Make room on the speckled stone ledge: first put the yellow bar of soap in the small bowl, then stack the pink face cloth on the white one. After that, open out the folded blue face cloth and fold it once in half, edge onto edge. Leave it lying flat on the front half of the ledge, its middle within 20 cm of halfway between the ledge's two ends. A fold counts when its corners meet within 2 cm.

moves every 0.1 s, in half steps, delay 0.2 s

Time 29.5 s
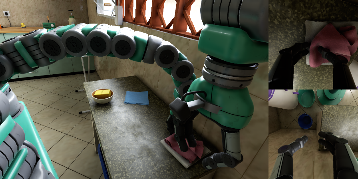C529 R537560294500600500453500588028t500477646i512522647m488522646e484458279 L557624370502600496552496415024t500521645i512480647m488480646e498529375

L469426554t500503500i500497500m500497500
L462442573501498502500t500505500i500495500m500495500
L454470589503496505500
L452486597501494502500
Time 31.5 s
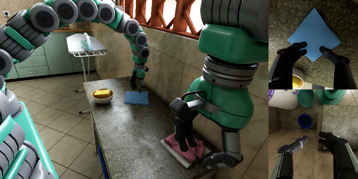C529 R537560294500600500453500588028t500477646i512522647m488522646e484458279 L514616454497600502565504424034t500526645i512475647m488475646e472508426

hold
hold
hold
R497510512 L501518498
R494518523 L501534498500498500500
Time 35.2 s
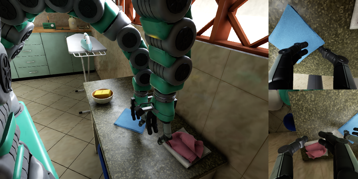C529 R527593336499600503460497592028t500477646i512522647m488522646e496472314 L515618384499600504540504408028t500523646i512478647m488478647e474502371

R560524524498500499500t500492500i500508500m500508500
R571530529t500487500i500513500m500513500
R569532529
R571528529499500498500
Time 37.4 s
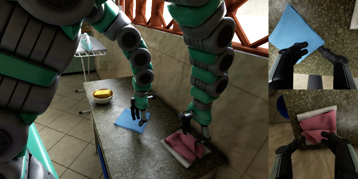C529 R567609352506600505461498592040t500471646i512528647m488528646e527491328 L514618384499600504540504408028t500523646i512478647m488478647e474502372

R530532512509500490500t500506498i500495499m500495499
R524538511506500491500t500502500i500498500m500497500
R515540506t500502500i500498500m500499500
R508538502t500499501m500499501
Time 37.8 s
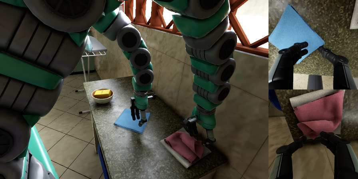C529 R575614355514598511459496591035t500474645i512526646m488526646e531496327 L515618384499600504540504408028t500523646i512478647m488478647e474502372

R504530501502500499500
R502522501m500499500
R498512499
R498506499
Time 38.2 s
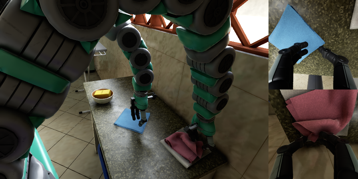C529 R577622356517598513460495591032t500475645i512524646m488525647e535502328 L515618384499600504540504408028t500523646i512478647m488478647e474502372

Rt500503500i500498500m500497500
Rt500505500i500496500m500495500
Rt500505500
Rt500505500i500496500m500495500
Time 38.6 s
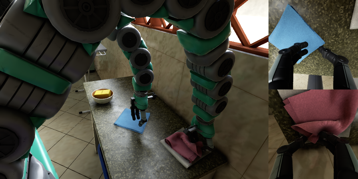C529 R577624356517598513459494591031t500475646i512523646m488523646e535503328 L514618384499600504540504408028t500523646i512478647m488478647e474502372

Rt500505500i500496500m500495500
Rt500505500i500496500m500495500
Rt500505500i500495500m500495500
Rt500505500i500495500m500495500
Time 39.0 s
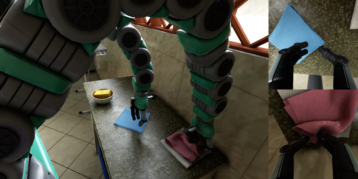C529 R577624356517598513459494591020t500482646i512519646m488518647e535503328 L515618384499600504540504408028t500523646i512478647m488478647e474502372

Rt500505500i500495500m500495500
Rt500506500i500495500m500495500
Rt500506500i500494500m500494500
Rt500506499i500494499m500494499
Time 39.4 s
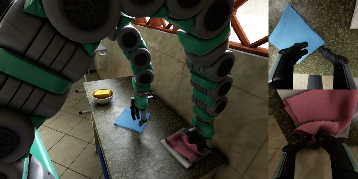C529 R577624356517598513459494591010t500487646i512516647m488512647e535503328 L515618384499600504540504408028t500523646i512478647m488478647e474502372

Rt500507499i500493499m500493499
Rt500507499i500492499m500494499
Rt500502499i500497499m500493499
Rm500492499
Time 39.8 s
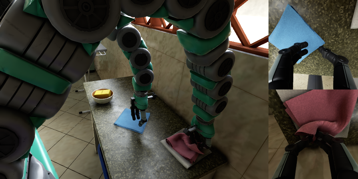C529 R577623356517598513459494591003t500491647i512513648m488508648e535503328 L514618384499600504540504408028t500523646i512478647m488478647e474502372

Rt500507497i500494498m500495498
Rt500511496i500491497m500494497
Rt500514494i500489496m500492495
hold
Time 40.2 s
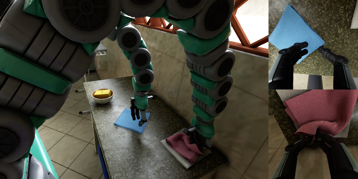C529 R577623356517598513459494591002t500491647i512513648m488506648e535503328 L515618384499600504540504408028t500523646i512478647m488478647e474502372

hold
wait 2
R507480496502500492500t500511495
R515460491506500485500
R520452489507500483500
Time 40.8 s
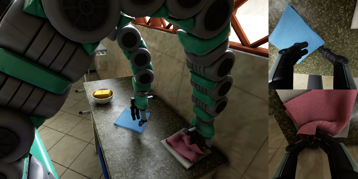C529 R577623356517598514459495591000t500493646i512511647m488507648e535503328 L515618384499600504540504408028t500523646i512478647m488478647e474502372

R521452491507500483500
R514470495505500489500
hold
R500500500
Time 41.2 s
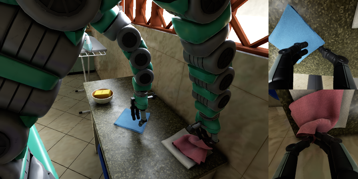C529 R581613354529594518459495591000t500493646i512510647m488507648e530497324 L514618384499600503540504408028t500523646i512478647m488478647e474502372

hold
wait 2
R491468504496500507500
R480436507492500514500e473454516
R475422508490500516500e468446519
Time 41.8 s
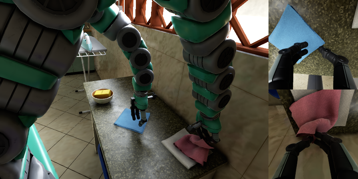C529 R582613354529594518459495591000t500493646i512510647m488507648e530496323 L515618384499600504540504408028t500523646i512478647m488478647e474502372

R475422510490500516500
R468424510489502518500
R466428512489502518500
R464432511489500518500
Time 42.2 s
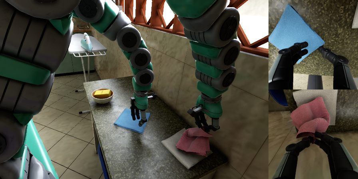C529 R576598355520597512459497591000t500493646i512510647m488507648e524486325 L515618384499600504540504408028t500523646i512478647m488478647e474502372

R463440509489500518500
R469450508489500518500
R478464506490500516500
R489482503493500511500
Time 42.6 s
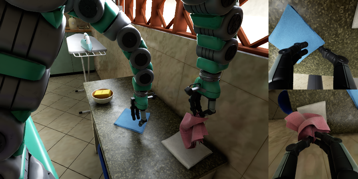C529 R568584357508600505460499592000t500493646i512510647m488507648e518477329 L515618384499600504540504408028t500523646i512478647m488478647e474502372

hold
hold
hold
hold
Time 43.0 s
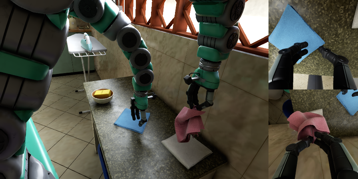C529 R565579358500600500460500592000t500493646i512510647m488507648e518476331 L514618384499600504540504408028t500523646i512478647m488478647e474502372

hold
hold
hold
hold
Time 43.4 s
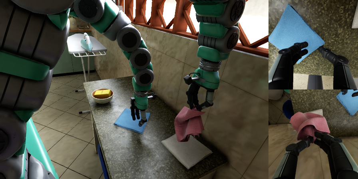C529 R565579358500600500460500592000t500493646i512510647m488507648e519476331 L515618384499600504540504408028t500523646i512478647m488478647e474502372

hold
hold
hold
hold
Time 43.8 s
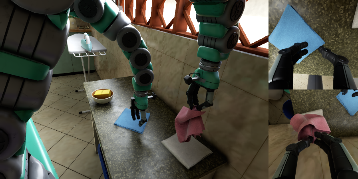C529 R565579358500600500460500592000t500493646i512510647m488507648e519476331 L515618384499600504540504408028t500523646i512478647m488478647e474502372

hold
hold
R484526500
R468550498
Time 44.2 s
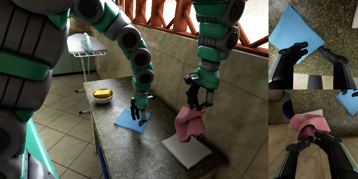C529 R565579358500600500460500592000t500493646i512510647m488507648e519476331 L515618384499600504540504408028t500523646i512478647m488478647e474502372

R463560499
R467562500
R486562507502500499500
R503562511505498497500
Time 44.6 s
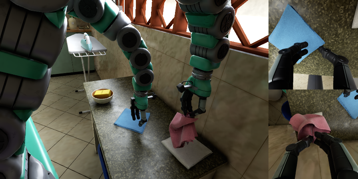C529 R560588358500600500460500592000t500493646i512510647m488507648e517479332 L515618384499600504540504408028t500523646i512478647m488478647e474502372

R523558514506496493500
R539550517506496491500
R548544521508496492500
R548544521508496492500
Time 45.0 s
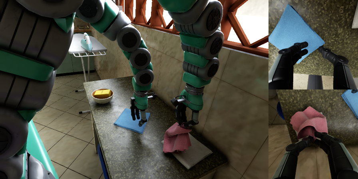C529 R560602360502600502459499591000t500493646i512510647m488507648e521487335 L515618384499600504540504408028t500523646i512478647m488478647e474502372

R544548520508496492500
R543550518507496489500
R536550514507496489500
R528550512509494490500
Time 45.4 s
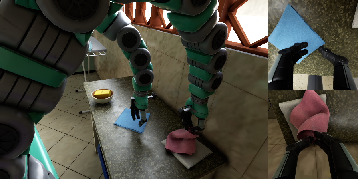C529 R570612365507599508456496590000t500493646i512510647m488507648e530496336 L515618384499600504540504408028t500523646i512478647m488478647e474501372

R517542507508494492500
R510530503508496492500m500491496
R504516501t500506497i500496498m500495497
Rt500498498i500501499m500502498
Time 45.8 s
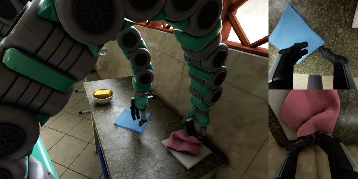C529 R576623367513598513452494588000t500493646i512510647m488507648e535504336 L515618384499600504540504408028t500523646i512478647m488478647e474502372

Rt500492500i500504500m500506499
Rt500491500i500505500m500507499
Rt500492501
Rt500495501i500504501m500502501
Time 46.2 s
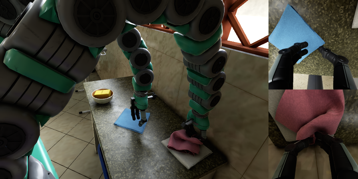C529 R577625367515598515451494587003t500491645i512511646m488510646e536506335 L514618384499600504540504408028t500523646i512478647m488478647e474502372

Rt500496500m500501501
Rt500495500i500505501m500503501
R500502500m500502500
R500506500t500495500i500506500m500503500
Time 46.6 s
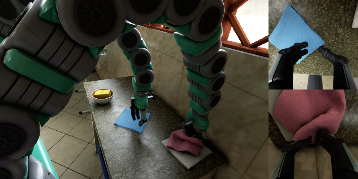C529 R577625367515598515451494587015t500483646i512515647m488515647e536506335 L515618384499600504540504408028t500523646i512478647m488478647e474502372

Rt500495500i500505500m500504500
R500502500499500498500t500494500i500505500m500504500
Rt500493501i500506500m500505500
R500500500498500499500t500493501i500506500m500504500
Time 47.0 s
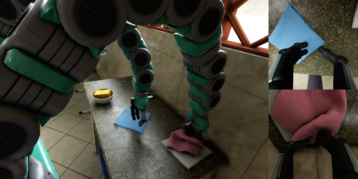C529 R577625367515598515451494587023t500479645i512520647m488518647e536506335 L514618384499600504540504408028t500523646i512478647m488478647e474502372

Rt500492501i500507500m500505500
R500502500498502499500t500492500i500503500m500504500
Rt500492500i500502500m500505500
R500500500498500499500t500493500i500501500m500505500
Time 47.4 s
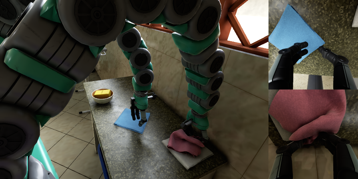C529 R577625367516598514451495587035t500472645i512527647m488523647e535506337 L514618384499600504540504408028t500523646i512478647m488478647e474502372

Rt500493500i500503500m500505500
Rt500493500i500504500m500505500
Rt500494500i500505500m500505500
R502502501499500498500t500494500i500505500m500505500
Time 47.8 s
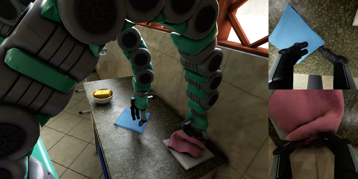C529 R577625367516598513452497588047t500465645i512529647m488529647e534506338 L515618384499600504540504408028t500523646i512478647m488478647e474502372

Rt500495500i500505500m500505500
R500500500t500495500i500505500m500505500
Rt500495500i500505500m500505499
Rt500495500i500505500m500504499
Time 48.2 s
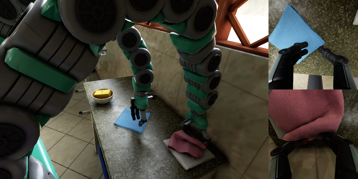C529 R577625367517598512452498588058t500459645i512534647m488534647e534506339 L514618384499600504540504408028t500523646i512478647m488478647e474502372

Rt500495500i500505500m500504500
Rm500503500
Rt500499500
hold
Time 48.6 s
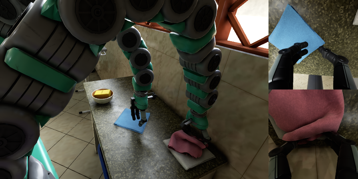C529 R577625367517598512452498588067t500454645i512539647m488539646e534506339 L514618384499600504540504408028t500523646i512478647m488478647e474502372

Rt500503501i500498500m500497500
Rt500507501i500495500m500495500
Rt500511500i500492500m500492500
Ri500493499
Rt500506499i500494499m500495499
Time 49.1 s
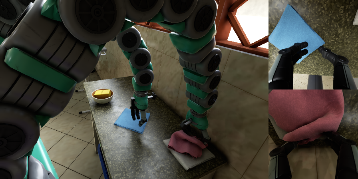C529 R577625367517598512452498588064t500457646i512538647m488538647e534506339 L515618384499600504540504408028t500523646i512478647m488478647e474502372

Rt500504500i500495500m500495500
hold
hold
Ri500498500m500498500
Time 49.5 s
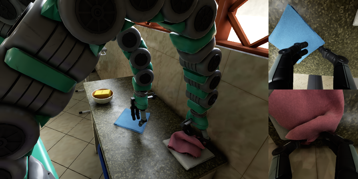C529 R577625367517598512452498588050t500465645i512531646m488531646e534506339 L514618384499600504540504408028t500523646i512478647m488478647e474502372

R504496501
R513482506t500499500i500502500m500502500
R518462509498500499500t500497500i500506500m500506500
R513442506t500495500i500508500m500508500
R499430498m500507500
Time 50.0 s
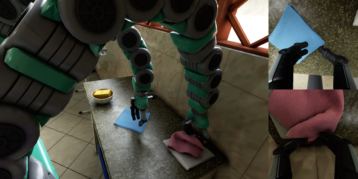C529 R578623368517598512452498588047t500465645i512530646m488530646e534505339 L515618384499600504540504408028t500523646i512478647m488478647e474502372

R481428485499502502500
R463436474499502504500
R450446464496504507500e458448479
R443458458493504513500e459456483
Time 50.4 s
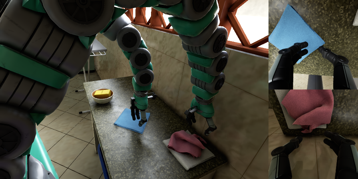C529 R578609367518598511452498588059t500461645i512537646m488537646e529495336 L515618384499600504540504408028t500523646i512478647m488478647e474502372

R438466459492506514500
R438470459493506513500
R435480458493506513500
R438488461492506514500
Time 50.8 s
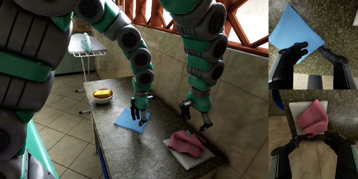C529 R566599359512599507455499589060t500461645i512537646m488538646e520485331 L514618384499600503540504408028t500523646i512478647m488478647e474502372

R452492471492506514500
R468496481493504513500
R484500490
hold
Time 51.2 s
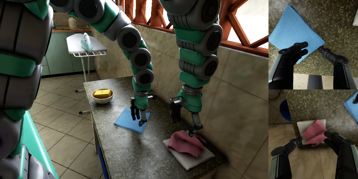C529 R553596351503600502459499591060t500461645i512537646m488538646e514480328 L515618384499600503540504408028t500523646i512478647m488478647e474502372

hold
hold
hold
L503504497498486499500t500501500m500499500
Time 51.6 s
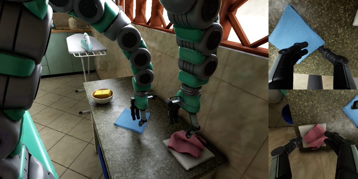C529 R551595349500600500460500592060t500461645i512537646m488538646e514480328 L515618384499600504540504408028t500523646i512478647m488478647e474502372

L505510495496472499500
L503514495497468497500
L503514495497468497500
L503514497497468497500
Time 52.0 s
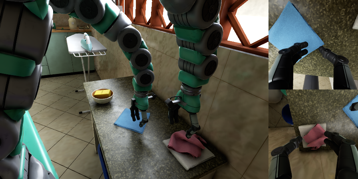C529 R551596349500600500460500592060t500461645i512537646m488538646e514480328 L515619383499600502549502413029t500524646i512478647m488477647e475503372

L501514496497466497500
L501514498497466497500
L500514500499468498500
L502514501499476498500
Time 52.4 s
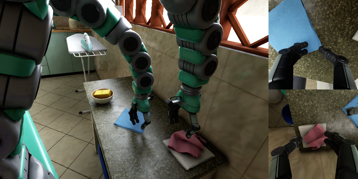C529 R551596349500600500460500592060t500461645i512537646m488538646e514480328 L516623382501600500569499427029t500524646i512478647m488477647e475505372

L502514501499486498500
hold
L501502498500498500500
Li500499500
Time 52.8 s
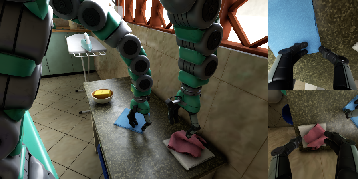C529 R551596349500600500460500592060t500461645i512537646m488538646e514480328 L516626382502600498581497441029t500524646i512478647m488477647e476507373

hold
Lt500497500i500502500m500503500
L498502501t500496499i500504499m500503499
L495502503t500497500i500503500m500503500
L495500505m500502500
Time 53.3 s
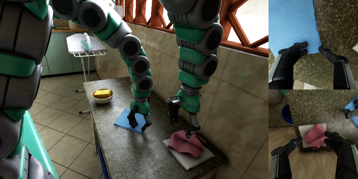C529 R551596349500600500460500592060t500461645i512537646m488538646e514480328 L516626382502600498582497442029t500523646i512478647m488477647e476507372

L495500503t500495498i500504499m500504499
L495500503t500490497i500508498m500507498
L495500503t500489496i500508497m500508498
L495500505i500506498
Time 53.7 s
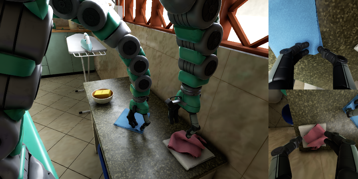C529 R551596349500600500460500592060t500461645i512537646m488538646e514480328 L515626383502600498582497442021t500520645i512482647m488481646e475507373

L495500505499500498500t500495499i500505499m500505499
L495500505
L495500503t500497500i500503500m500503500
L495500503t500497500i500503500m500503500
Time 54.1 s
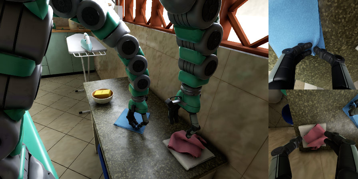C529 R551596349500600500460500592060t500461645i512537646m488538646e514480328 L514626384503600498581496442002t500509642i512490644m488489644e475506374

L493500504m500503500
Lt500497499i500503499m500504499
Lt500496499i500504499
L500502500m500504499
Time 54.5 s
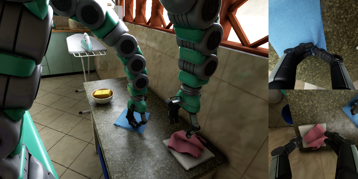C529 R551596349500600500460500592060t500461645i512537646m488538646e514480328 L512626384503600498581496442000t500507642i512492644m488491645e474505375

hold
Lt500495498i500504499
Lm500504499
L500498500
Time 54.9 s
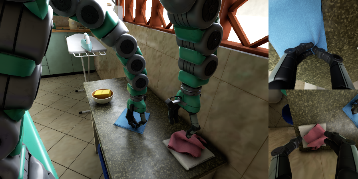C529 R551596349500600500460500592060t500461645i512537646m488538646e514480328 L512626384503600498581496442000t500506643i512493645m488492645e474506375

L499486504m500505498
L495472511500502500500i500505498
L491464525500510500500
R495500505t500503500i500497500m500497500 L486460538501520502500
R466504526t500508500i500492500m500492500 L483462549501526502500
